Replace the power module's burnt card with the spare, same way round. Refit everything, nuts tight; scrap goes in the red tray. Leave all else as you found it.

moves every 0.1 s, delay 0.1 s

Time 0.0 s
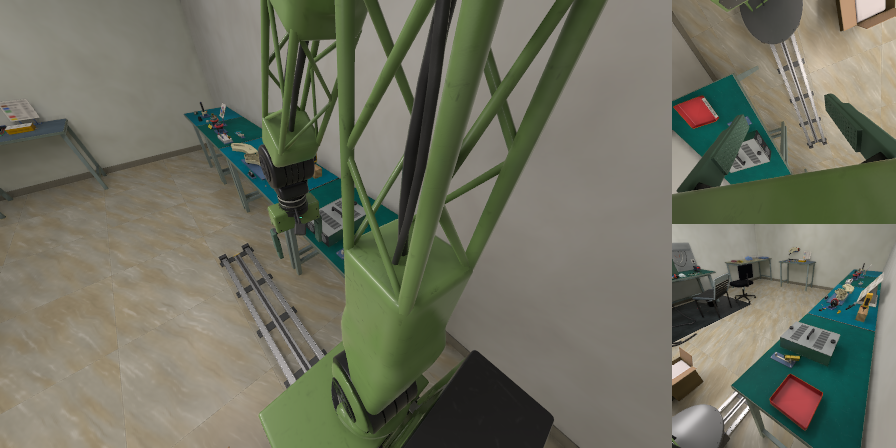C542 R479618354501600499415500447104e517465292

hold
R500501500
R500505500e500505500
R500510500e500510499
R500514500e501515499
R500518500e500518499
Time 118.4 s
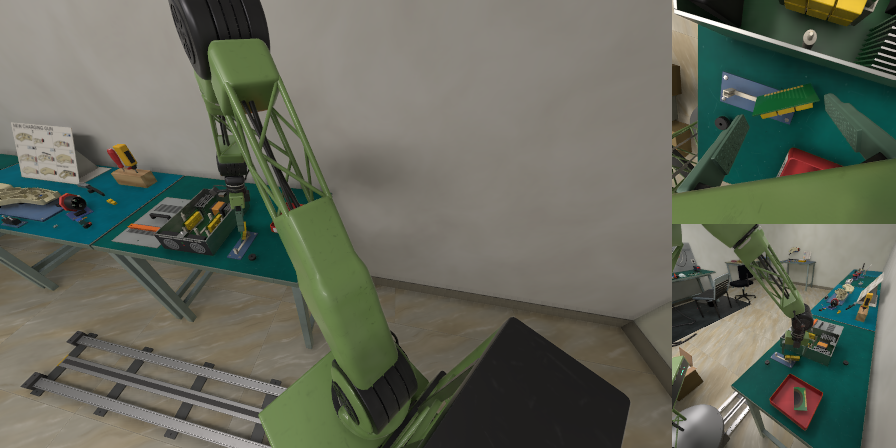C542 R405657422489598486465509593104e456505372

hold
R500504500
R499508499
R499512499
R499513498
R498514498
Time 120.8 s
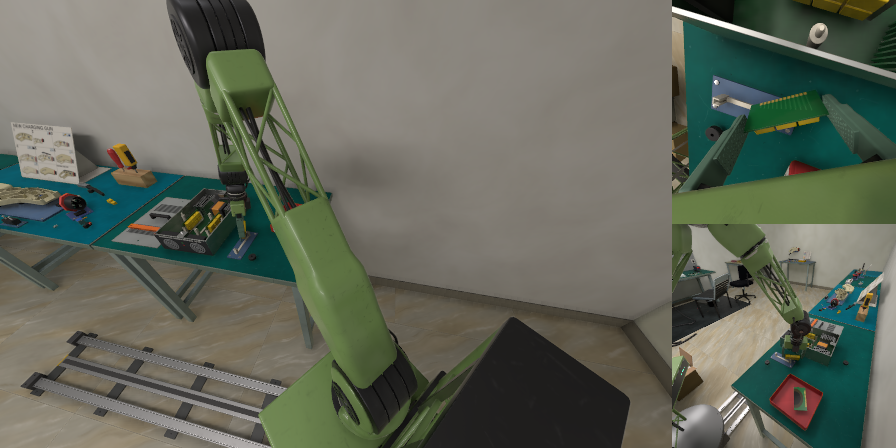C542 R404663421489598486466510594099e454507373

R495457502501508494500
R487455503502512491500
R474462506502513490500
R462473509503513490500
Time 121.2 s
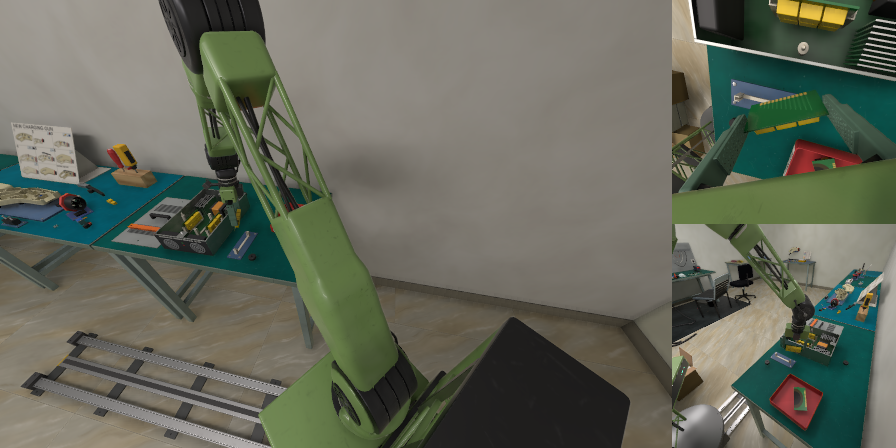C542 R400645422497599489481510598099e454502365

R454487511503513491500
R451495511503512492500
R450500512503511493500
R450501511504510493500
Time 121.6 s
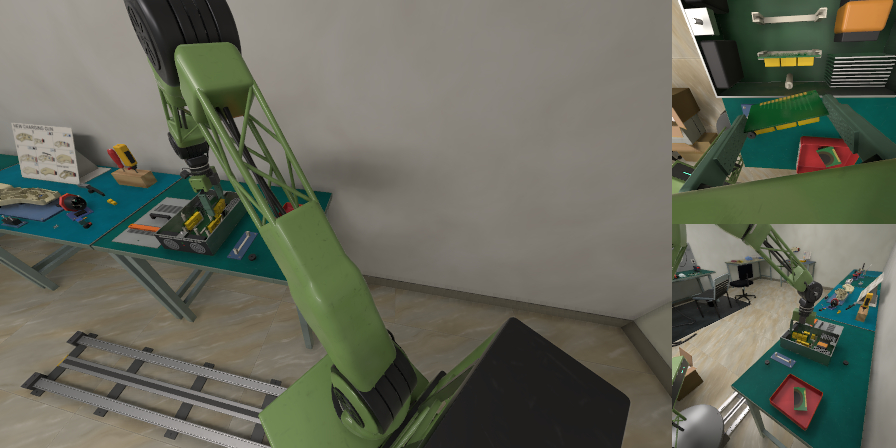C542 R384639426508599492498508600099e443507365

R451503510505510493500
R456508509504510494500
R472518506503508496500
R488527503502504498500
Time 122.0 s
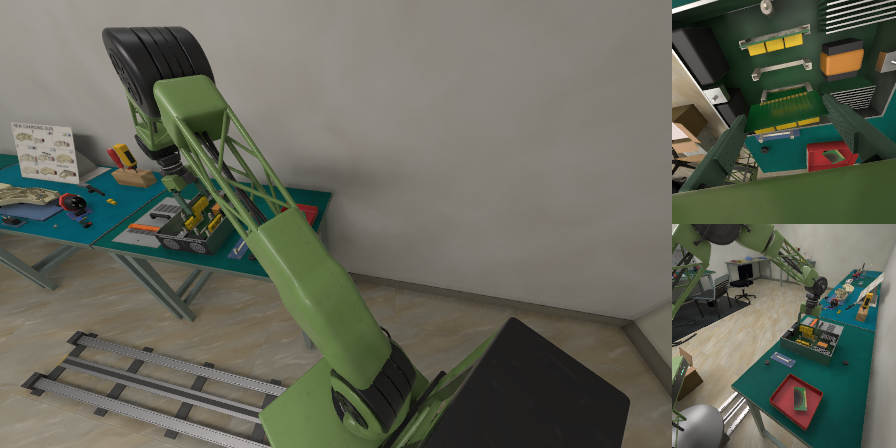C542 R361642431518598496516501599099e425523368

R497526501
R500519500
R501510500
hold
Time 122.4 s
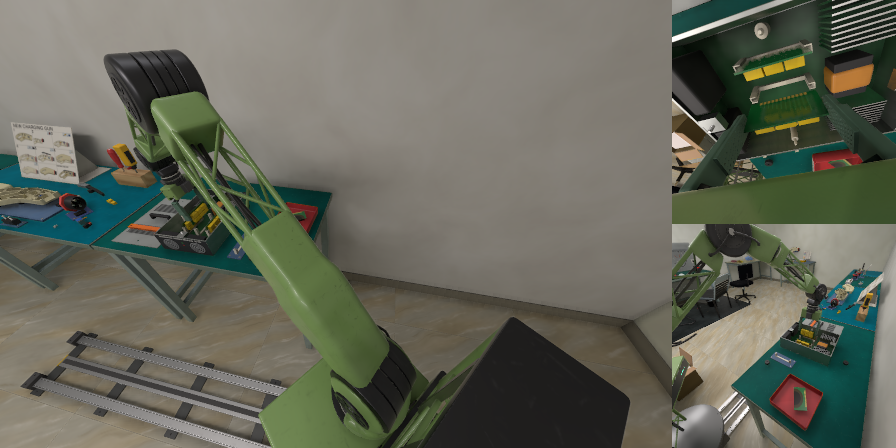C542 R360651431519598497518500598099e422527370

R500500500
hold
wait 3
R500502500
R501505500
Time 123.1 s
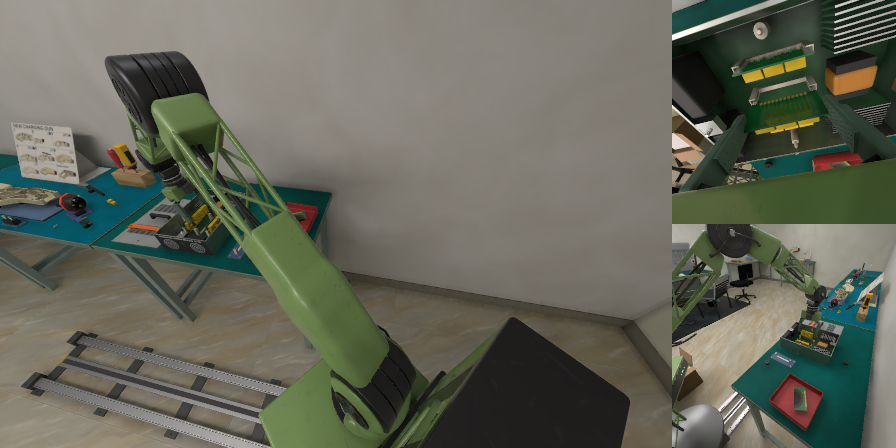C542 R360652432519598497517500598099e422527370

R501508500
R500508500
R500508500
R500507500
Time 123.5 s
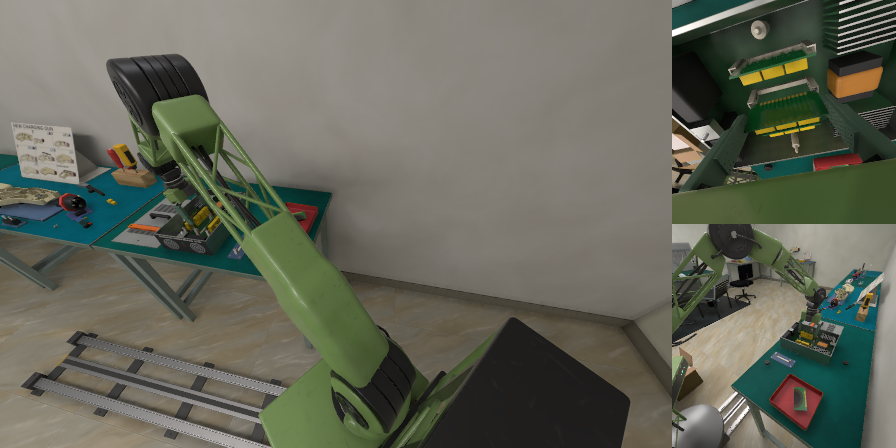C542 R360655432519598497517500598099e421528371

R500505500
R500504500499500500510
hold
R500503500
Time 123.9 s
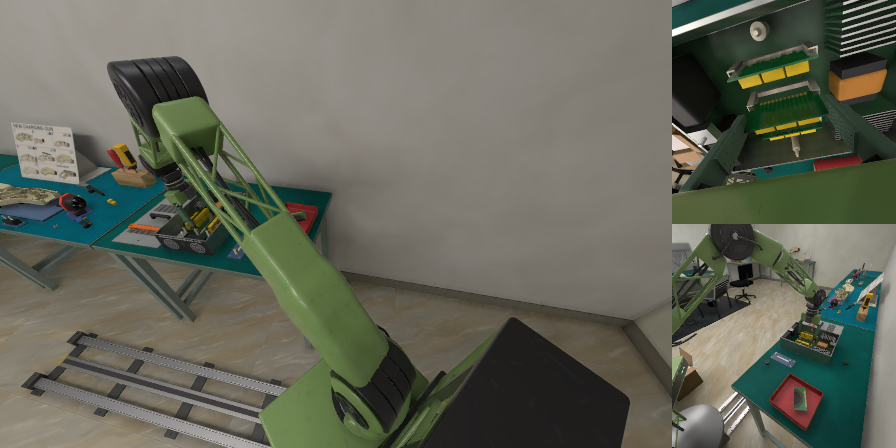C542 R360656432519598496517500598102e421529371

hold
hold
hold
R500494500501500503500
R500488500502500506500
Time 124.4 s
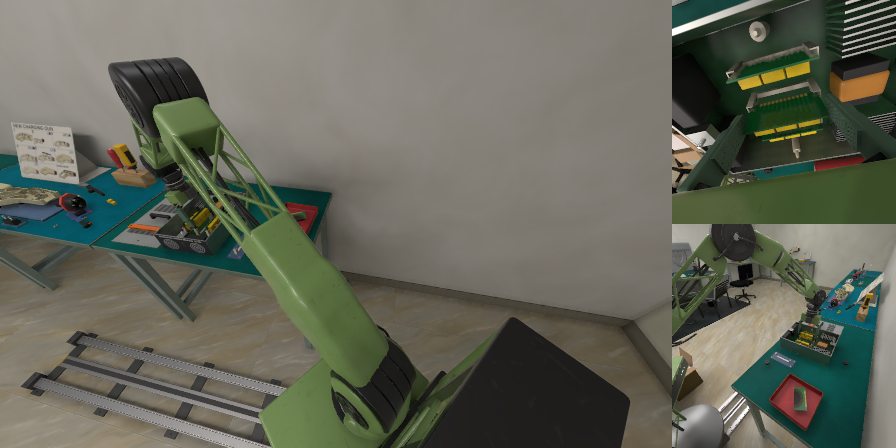C542 R360657432519598496517501598104e420530371

R500479500502500509500
R499476500502500511500
R500482500501501510500
R500492500501500507466
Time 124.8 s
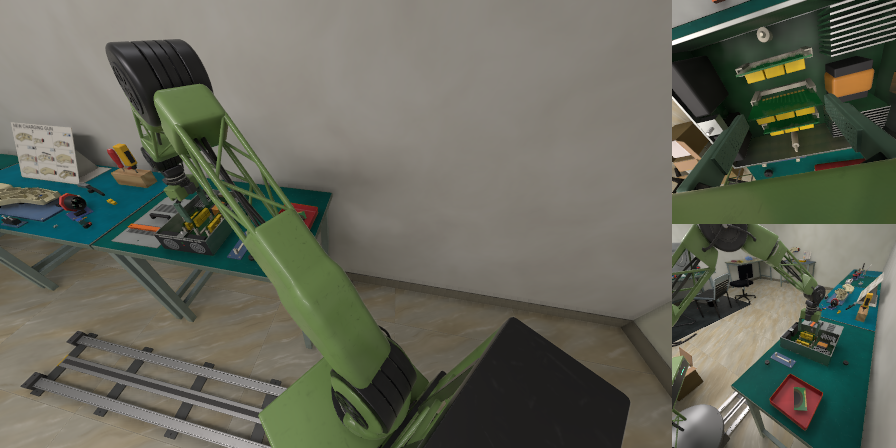C542 R360648432505600499518500598104e429520368

hold
hold
R499500500
hold
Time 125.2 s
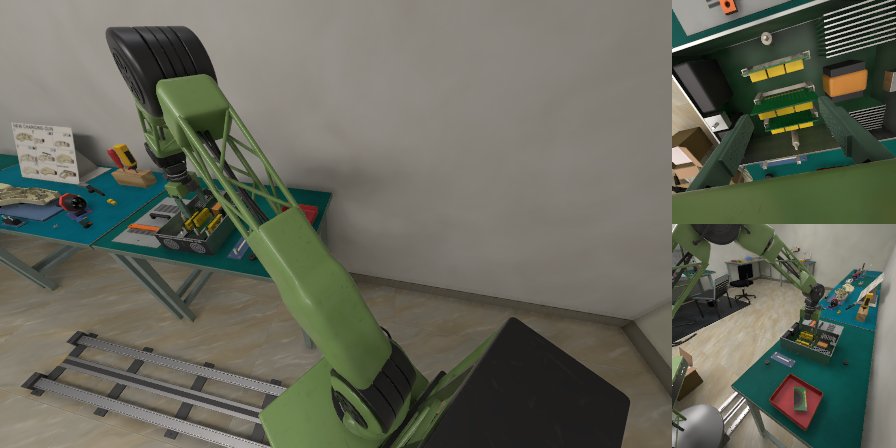C542 R360647432500600500517500598081e430518367

hold
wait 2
R500504500
R500509500
R500511500
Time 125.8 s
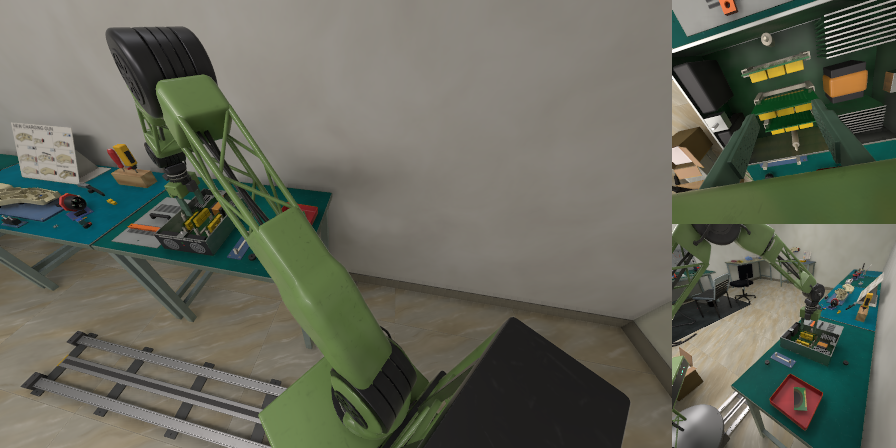C542 R359649432500600500517500598070e429519368

R500509500
R500508500
R500508500
R500509500
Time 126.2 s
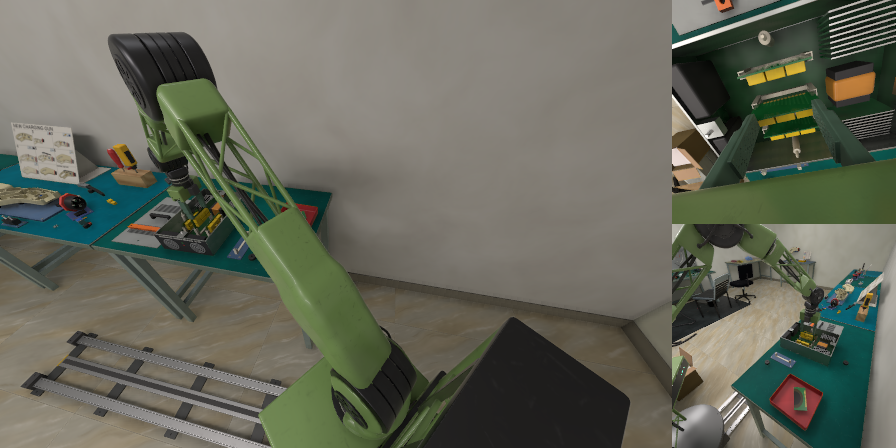C542 R359652432500600500517500598070e428521369

R500512500
R500513500
R500512500
R500512500
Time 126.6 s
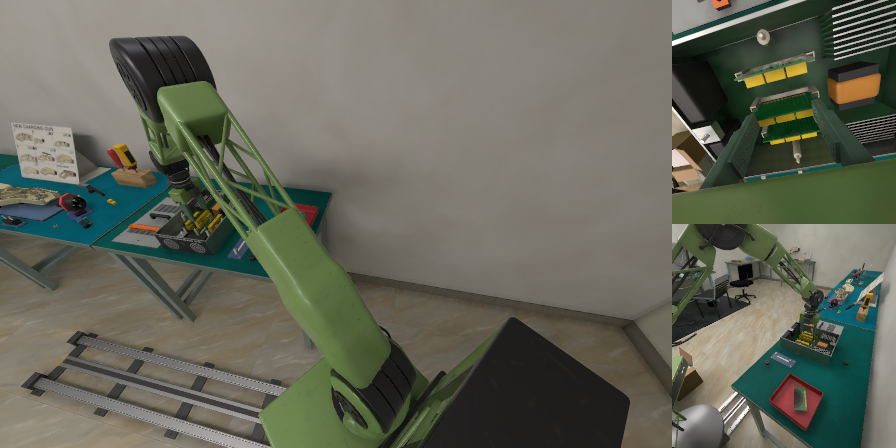C542 R359655432500600500517500598070e427522370

R500513500
R501513500
R501512500
R500511500
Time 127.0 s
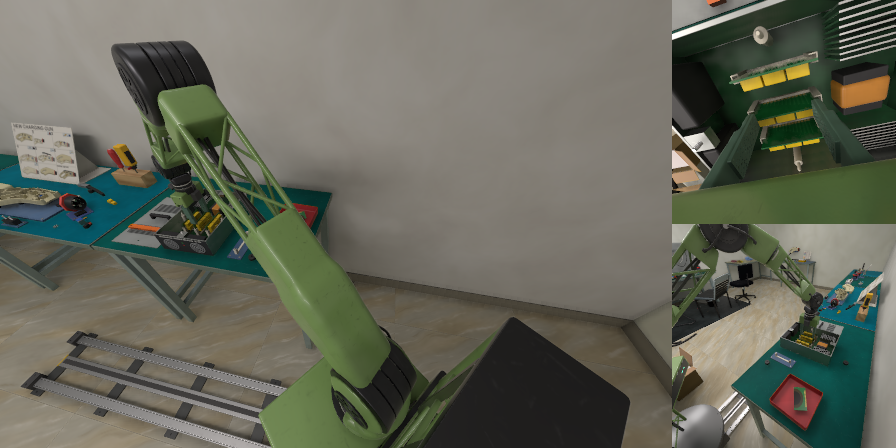C542 R359659432500600500517500598070e426524371

R500511500
R500512500
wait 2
R500506500
R500499500500499500500
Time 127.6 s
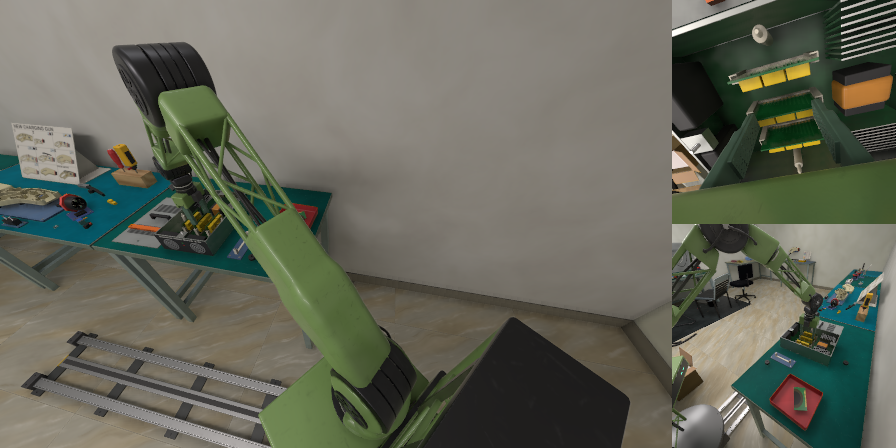C542 R359659432500600500517500598070e426524371

R499487500500492500500
R498476500500483500490
R494472500500474500464
R490476500500468500500
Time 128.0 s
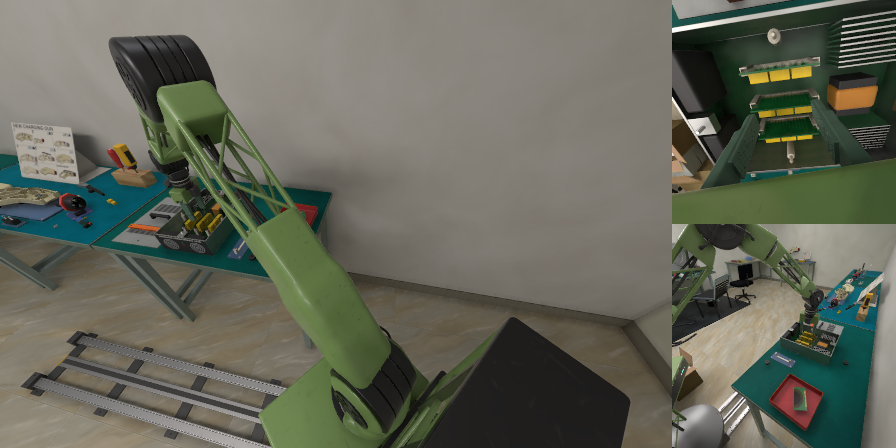C542 R358651432500600500494500600058e428521368

R484481500500465500500
R480484499500464500500
R474491500500464500500
R471496499500464500500
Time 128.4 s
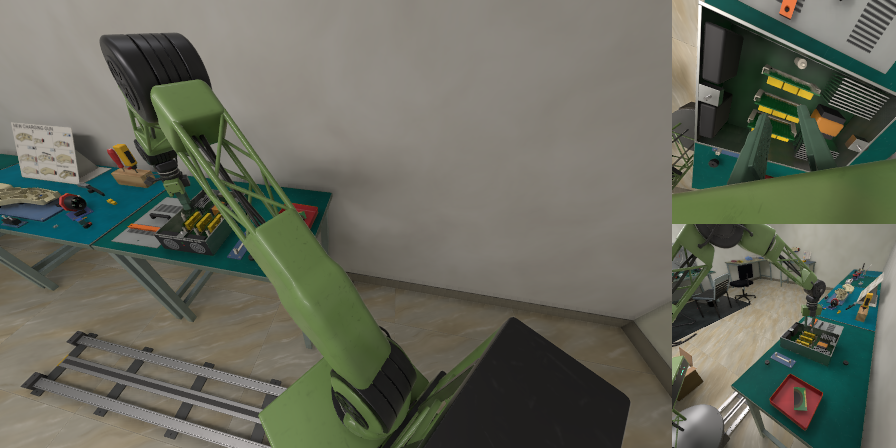C542 R350644431500600500444500583034e425522367

R467501499500464500500
R465503499500464500500
R464504500500464500500
R463506500500464501500
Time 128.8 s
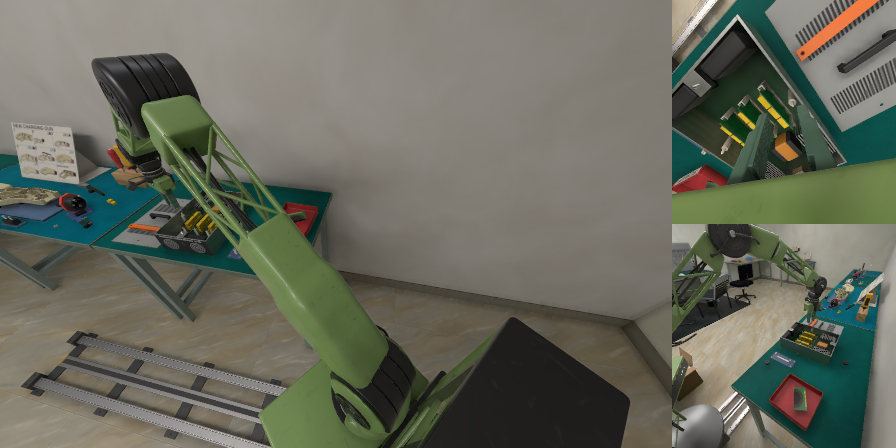C542 R335645431501600500409501542034e416530367

R462506499500464501500
R462505499500464500500
R462506499501464500500
R463506499501464501500
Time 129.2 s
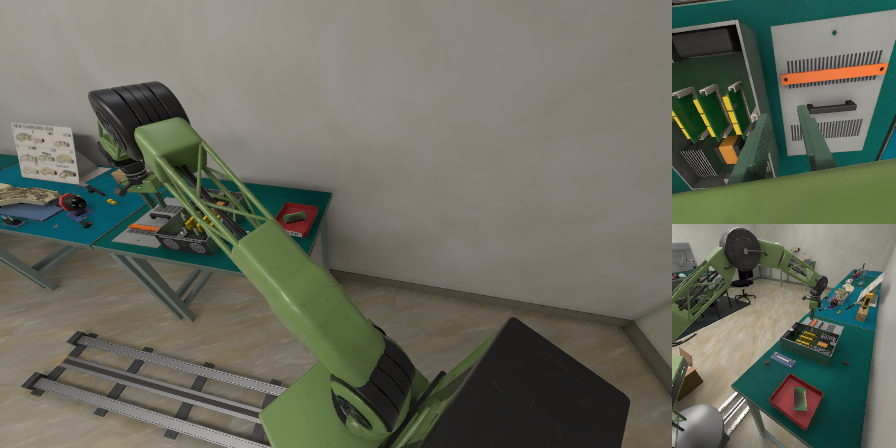C542 R319647431500600500401500490034e406542367

R466507499500464501500
R469511500500464500500
R472515500500464500500
R476517499500464500500
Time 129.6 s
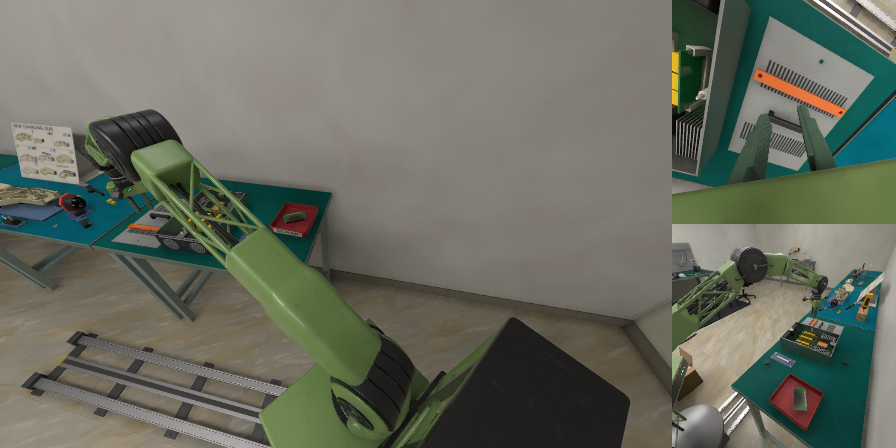C542 R305651430500600500420500440034e397555368

R482521500500464500500
R486525500500465501500
R491526501500468501500
R495524500500473500500
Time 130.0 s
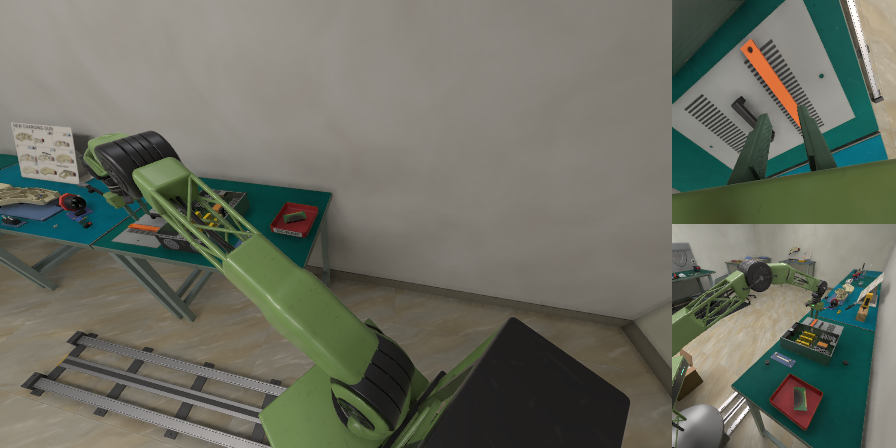C542 R299661431500600500460500408034e391565370

R498519499501480500500
R499514500501486500500
R500507500500492500500
R500504500
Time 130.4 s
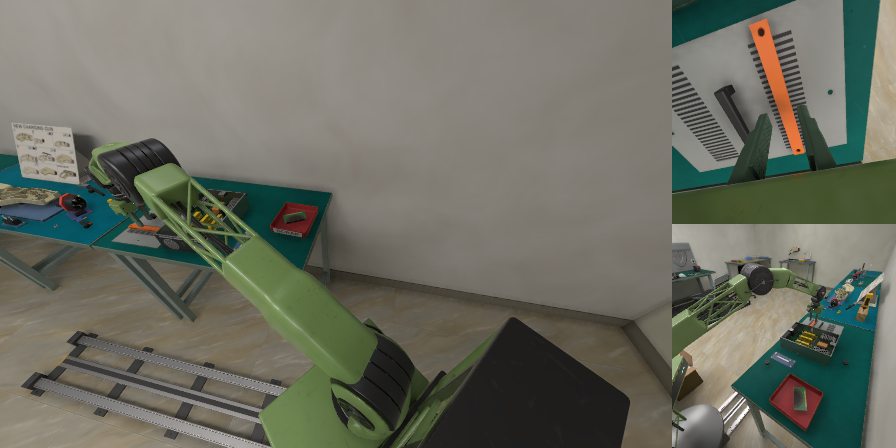C542 R298667431500600500482500402034e390568370

hold
hold
hold
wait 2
R500504500
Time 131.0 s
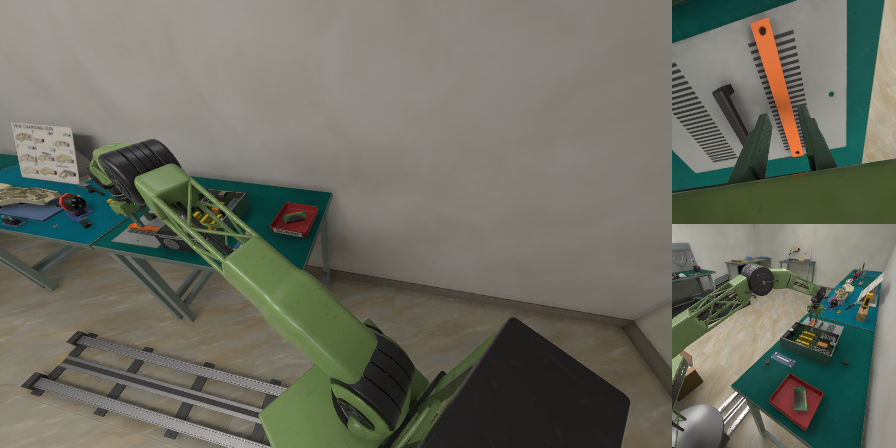C542 R298668430500600500482500402034e390568370

R500510500500500500497
R499517500
R499519500
R500516500
